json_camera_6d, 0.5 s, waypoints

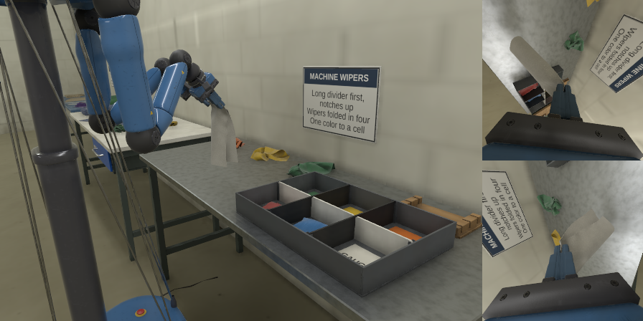R -80 -211 1316, 56 55 62, -61 78 -15, 3. L -134 -234 1406, 78 62 4, 61 -78 16, 2. Base. Camera 512, -5 -96 -29
{"right": {"position": [-0.080, -0.211, 1.316], "rotation": [0.568, 0.290, -0.770, -0.606, 0.780, -0.154], "gripper": 0.003}, "left": {"position": [-0.134, -0.234, 1.406], "rotation": [-0.135, 0.100, 0.986, 0.607, -0.778, 0.162], "gripper": 0.002}, "base": [0.000, 0.000, 0.000]}

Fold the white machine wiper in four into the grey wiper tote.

{"right": {"position": [-0.079, -0.211, 1.315], "rotation": [0.569, 0.290, -0.769, -0.606, 0.780, -0.154], "gripper": 0.000}, "left": {"position": [-0.133, -0.234, 1.406], "rotation": [-0.137, 0.097, 0.986, 0.606, -0.779, 0.161], "gripper": 0.000}, "base": [-0.020, -0.113, 0.000]}
